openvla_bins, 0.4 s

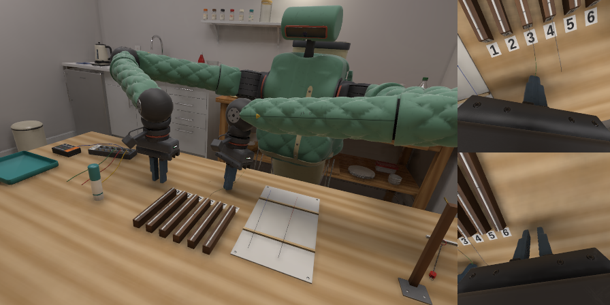R -201 71 699, -6 92 39, -93 -20 32, 16. L -2 95 705, -18 94 30, -61 -35 71, 0. Camera 382, 7 -92 -39

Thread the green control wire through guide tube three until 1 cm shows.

130 131 123 119 137 104 37 123 132 115 135 132 120 0
